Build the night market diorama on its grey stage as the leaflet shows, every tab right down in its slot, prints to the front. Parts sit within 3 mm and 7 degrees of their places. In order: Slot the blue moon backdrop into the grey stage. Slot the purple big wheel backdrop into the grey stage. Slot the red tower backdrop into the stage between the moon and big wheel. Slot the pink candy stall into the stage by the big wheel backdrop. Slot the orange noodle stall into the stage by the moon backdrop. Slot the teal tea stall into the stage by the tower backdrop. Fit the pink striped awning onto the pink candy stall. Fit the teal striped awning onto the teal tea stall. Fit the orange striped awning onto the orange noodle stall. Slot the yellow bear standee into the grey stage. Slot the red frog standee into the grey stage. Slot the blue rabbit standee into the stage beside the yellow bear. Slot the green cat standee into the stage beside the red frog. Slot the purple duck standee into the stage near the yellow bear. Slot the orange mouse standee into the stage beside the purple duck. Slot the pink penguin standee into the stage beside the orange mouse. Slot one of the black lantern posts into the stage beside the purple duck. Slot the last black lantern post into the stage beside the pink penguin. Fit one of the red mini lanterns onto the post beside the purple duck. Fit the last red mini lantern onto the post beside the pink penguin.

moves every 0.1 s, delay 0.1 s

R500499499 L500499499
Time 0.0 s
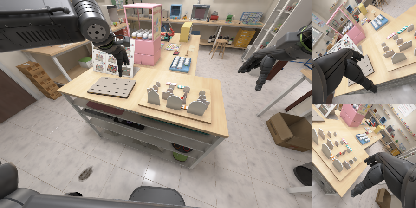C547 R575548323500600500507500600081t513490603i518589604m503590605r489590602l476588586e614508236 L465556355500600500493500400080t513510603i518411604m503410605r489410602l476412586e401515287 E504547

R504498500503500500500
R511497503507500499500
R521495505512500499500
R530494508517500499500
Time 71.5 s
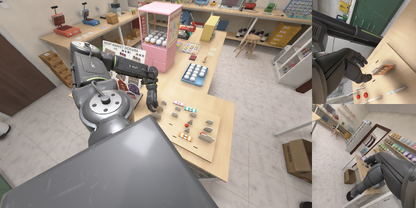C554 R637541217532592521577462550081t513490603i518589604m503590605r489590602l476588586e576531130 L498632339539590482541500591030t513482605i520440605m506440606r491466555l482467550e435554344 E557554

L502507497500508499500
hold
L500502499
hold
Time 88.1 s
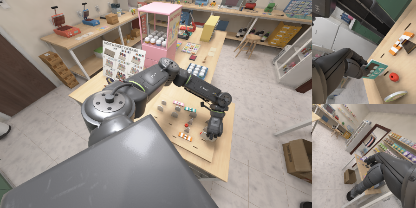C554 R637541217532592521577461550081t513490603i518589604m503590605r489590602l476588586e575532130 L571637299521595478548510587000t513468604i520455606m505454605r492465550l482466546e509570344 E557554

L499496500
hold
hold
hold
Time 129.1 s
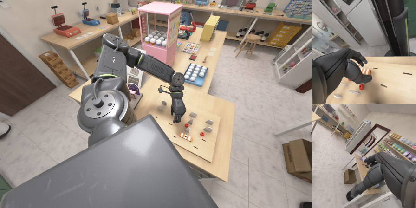C554 R637541217532592521577462550081t513490603i518589604m503590605r489590602l476588586e575531130 L529627317491599491485507599034t512484605i520437606m506438605r492466555l482467550e471553355 E557554

L555517456502541500500
L547529462501535499500e596515476
L536540470501529499500
L522544481501521499500
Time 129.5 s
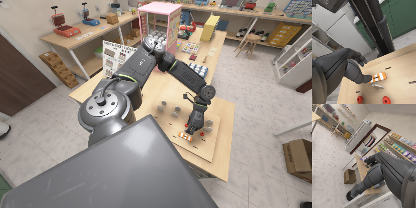C554 R637541217532592521577462550081t513490603i518589604m503590605r489590602l476588586e575531130 L546633305488599497529506596034t512484605i520437606m506438605r492466555l482467550e503557350 E557554

L510543490501515498500
L503536496
L500527499
L499517500500502499500
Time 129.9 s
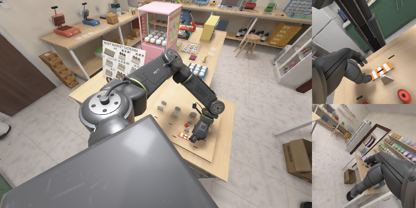C554 R637541217532592521577461550081t513490603i518589604m503590605r489590602l476588586e575531130 L550646301488599500544505590034t512484605i520437606m506438605r492466555l482467550e511565345 E557554

L499509500
hold
hold
hold
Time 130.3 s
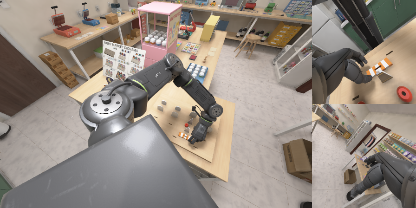C554 R637541217532592521577461550081t513490603i518589604m503590605r489590602l476588586e575531130 L550650301489599500545505589034t512484605i520437606m506438605r492466555l482467550e512566344 E557554

hold
hold
L498500501
L497500501
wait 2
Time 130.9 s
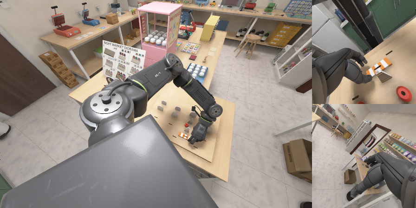C554 R637541217532592521577461550081t513490603i518589604m503590605r489590602l476588586e575531130 L550650301489599500545505589034t512484605i520437606m506438605r492466555l482467550e512566344 E557554

hold
hold
L499504501
L499509501e505504496
L499513501
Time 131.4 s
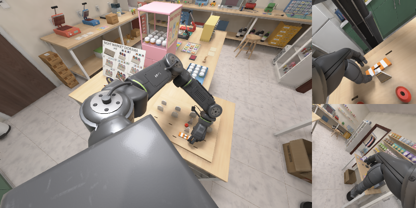C554 R637541217532592521577461550081t513490603i518589604m503590605r489590602l476588586e575531130 L550650301489599500545505589034t512484605i520437606m506438605r492466555l482467550e512566344 E557554

L499514500
L499513500
L499510500
L499507500
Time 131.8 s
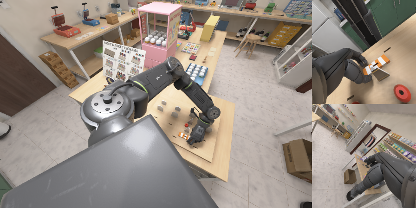C554 R637541217532592521577461550081t513490603i518589604m503590605r489590602l476588586e575532130 L550656301489599500545505589034t512484605i520437606m506438605r492466555l482467550e513570342 E557554

L498504500
hold
hold
L499500500
hold
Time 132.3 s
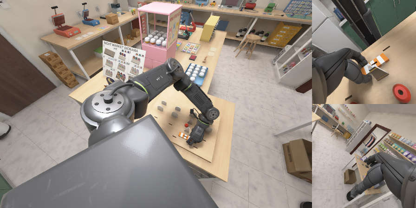C554 R637541217532592521577461550081t513490603i518589604m503590605r489590602l476588586e575532130 L550657301489599500545505589034t512484605i520437606m506438605r492466555l482467550e513570342 E557554

hold
Lt500495500i500507500m500505500
hold
Lt500495500i500507500m500505500
Lt500495500i500507500m500505500
Lt501500500i499502499m500505500
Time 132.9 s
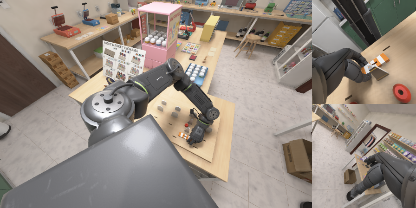C554 R637541217532592521577461550081t513490603i518589604m503590605r489590602l476588586e575532130 L550657301489599500545505589024t512480605i521443606m506443605r492466555l482467550e513570342 E557554

Lt501499500i499504499m500501500
Lt501492498i499505498m500502498l500500499
Lt501485496i499507498m499503498r500500497l500500498
Lt501482495i499509498m499506498l501500498
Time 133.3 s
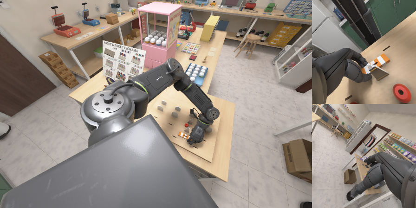C554 R637541217532592521577461550081t513490603i518589604m503590605r489590602l476588586e575532130 L550657301489599500545505589023t512481605i520445606m506445605r492466555l482467550e513570342 E557554

Ll501500498
L499498500m500507498r500500498l501499498
L499497500t502485496r500500498
L499494500r500500498l500500498
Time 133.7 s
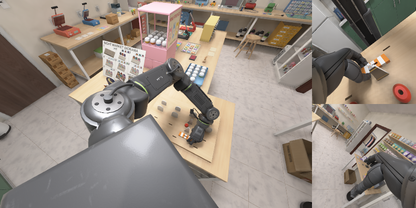C554 R637541217532592521577461550081t513490603i518589604m503590605r489590602l476588586e575532130 L550657301489599500545505589021t512479604i520445606m505444605r492466552l482467547e513570342 E557554

L499490500
L498487500r500500498l500500498
L498485500
L498484500
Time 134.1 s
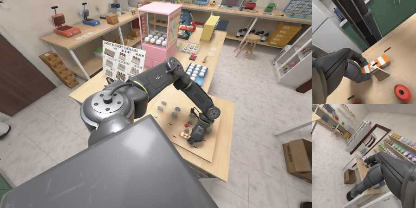C554 R637541217532592521577461550081t513490603i518589604m503590605r489590602l476588586e575532130 L550654301489599500545505589021t512479604i520445606m505445605r492466550l482466545e512568343 E557554

L499485500r500499498l500499498
L499488500
L499491500e501493501
hold
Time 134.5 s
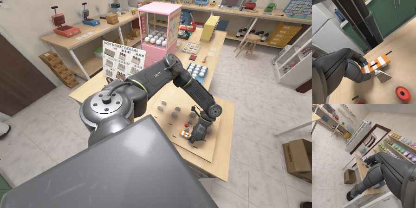C554 R637541217532592521577461550081t513490603i518589604m503590605r489590602l476588586e575532130 L550650301489599500545505589021t512479604i520446606m505445605r492465548l482466543e511566344 E557554

hold
Lr500499499
hold
hold
L498490500500498500500
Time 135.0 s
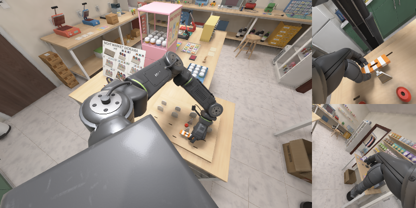C554 R637541217532592521577461550081t513490603i518589604m503590605r489590602l476588586e575531130 L550648301489599500545505589021t512479604i520446606m505445605r492465547l482465543e512565344 E557554

L498479501500496500500
L495467503500493500500
L490460506500490500500e476475515
L479458513500484501500e460472520
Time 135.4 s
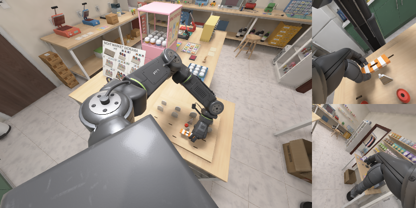C554 R637541217532592521577461550081t513490603i518589604m503590605r489590602l476588586e575532130 L549642302489599500541505591021t512479604i520446606m505445605r492464547l482465543e507560348 E557554

L467459521500478501500e442472523
L453468531500471501500e419479523
L441478538499465501500e401486518
L434487543499461501500
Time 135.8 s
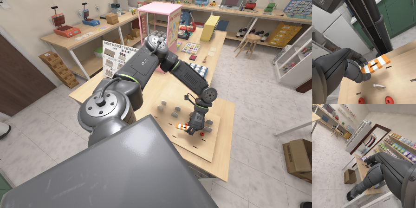C554 R637541217532592521577461550081t513490603i518589604m503590605r489590602l476588586e575532130 L539629309489599497516504599021t512479604i520446606m505445605r492464547l482465543e484552355 E557554

L431494544499459501500
L429498545499458501500
L429501545500457501500
L428501546500457501500
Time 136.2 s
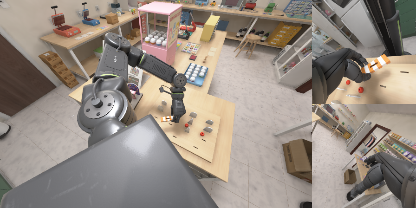C554 R637541217532592521577461550081t513490603i518589604m503590605r489590602l476588586e576531129 L520627321491599492477505597021t512479604i520446606m505445605r492464547l482465543e455553353 E557554

L428501545500457501500
L428501546500457501500
L427501546499457502500
L427501546499457502500
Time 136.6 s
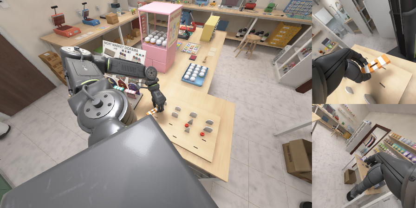C554 R637541217532592521577461550081t513490603i518589604m503590605r489590602l476588586e576531130 L495627338497599488430506571021t512479604i520446606m505445605r492464547l482465543e419557331 E557554

L426501546500457502500
L426501546500457501500
L426501546500457501500
L426501546500457501500
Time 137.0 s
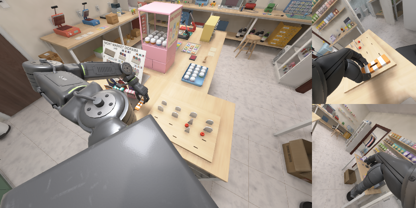C554 R637541217532592521577461550081t513490603i518589604m503590605r489590602l476588586e576531130 L473627353502599486405506530021t512479604i520446606m505445605r492464547l482465543e407557314 E557554

L427501546500457501500
L427501546500457501500
L427500546500457501500
L427500547500457501500e497509489
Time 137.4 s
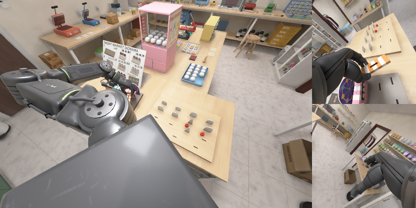C554 R637541217532592521577461550081t513490603i518589604m503590605r489590602l476588586e576531130 L450628368508599488402506483021t512479604i520446606m505445605r492464547l482465543e404558306 E557554

L427500546500457501500e499511494
L427501546500457501500
L428501545501457501500
L428500546501457501500
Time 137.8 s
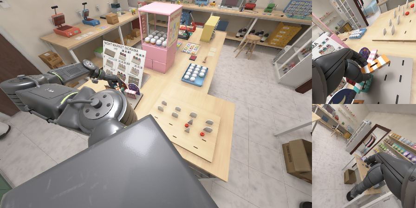C554 R637541217532592521577461550081t513490603i518589604m503590605r489590602l476588586e576531130 L427628383513599492421506439021t512479604i520446606m505445605r492464547l482465543e404562306 E557554

L430500545501457501500
L438504539501462501500
L450508532501469501500
L466512521501479502500
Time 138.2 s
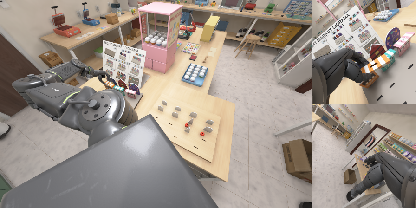C554 R637541217532592521577461550081t513490603i518589604m503590605r489590602l476588586e576531130 L406629397516599498455506411021t512479604i520446606m505445605r492464547l482465543e407565312 E557554

L480512512501487502500t503485496i498510497
L491510506
L496508502
L498505501500499501500
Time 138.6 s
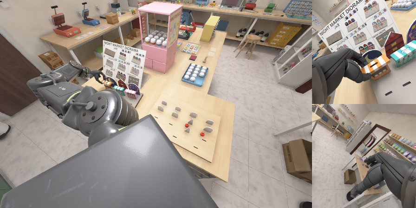C554 R637541217532592521577461550081t513490603i518589604m503590605r489590602l476588586e576531130 L400633401515599501468506405021t512479604i520445606m505445605r492464547l482465543e409568315 E557554

hold
hold
hold
hold
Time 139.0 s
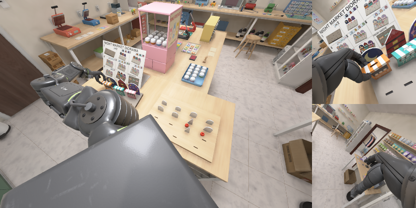C554 R637541217532592521577461550081t513490603i518589604m503590605r489590602l476588586e576531130 L399634401515599501469506405021t513479604i520445606m505445605r492464547l482465543e410568315 E557554

hold
L501499499
L502499498
hold
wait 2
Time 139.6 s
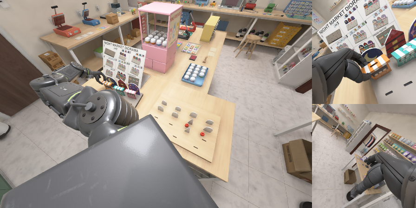C554 R637541217532592521577461550081t513490603i518589604m503590605r489590602l476588586e576531130 L400634401515599501469506405021t513479604i520445606m505445605r492464547l482465543e410568315 E557554

hold
L501500500
L501502501501501500500
L501503501t501485496i499509497
L500504501
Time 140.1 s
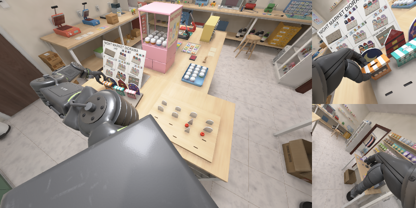C554 R637541217532592521577461550081t513490603i518589604m503590605r489590602l476588586e576531130 L400635401515599502468506405021t512479604i520446606m505445605r492464547l482465543e410569315 E557554

L500505500
L501505500
L500505499
L500505499
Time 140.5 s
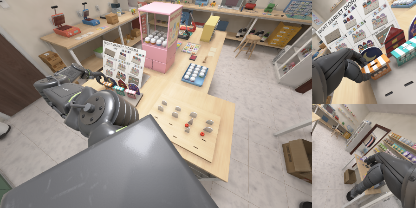C554 R637541217532592521577461550081t513490603i518589604m503590605r489590602l476588586e576531130 L400637402515599502468506405021t512479604i520446606m505445605r492464547l482465543e411570316 E557554

L500506499
L500506499
L500505499
L500503500
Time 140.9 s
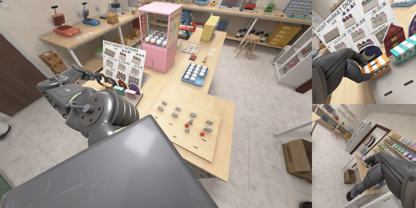C554 R637541217532592521577461550081t513490603i518589604m503590605r489590602l476588586e576531130 L400639401515599502468506406021t512479604i520446606m505445605r492464547l482465543e411571316 E557554

hold
hold
L501500499
hold
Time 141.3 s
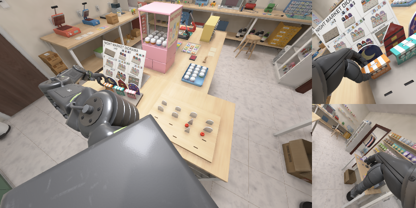C554 R637541217532592521577461550081t513490603i518589604m503590605r489590602l476588586e576531130 L400639402515599502468506406021t512479604i520446606m505445605r492464547l482465543e412572317 E557554

hold
L500499499
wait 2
L500499499502500499500t501492499i500504499m500503499
L500498498505500498500t499500500i500501500m500501500
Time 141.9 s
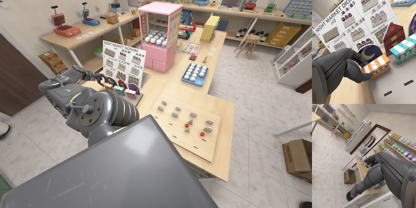C554 R637541217532592521577461550081t513490603i518589604m503590605r489590602l476588586e576531130 L400639401515599502468507406021t512479604i520446606m505445605r492464547l482465543e412572316 E557554

L500498498508500497500t500501500i500499500m500499500
L499498497510500496500t500501500i500498500m500498500
L499498497510500496500t500501500i500497500m500497500
L499495497509500497500t500502500i500497500m500497500
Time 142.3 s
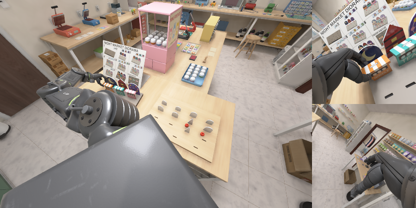C554 R637541217532592521577461550081t513490603i518589604m503590605r489590602l476588586e576531130 L400639401518598511468517407026t511481605i520443606m505443605r492464547l482465543e411575312 E557554

L500488498507500498500t501504500i500494500m500495500r500500502l500500502
L500479498504501499500t501502500r500501503l500501503
L504472497501503499500r500502506l500501505
L509469495500507500500r500501505
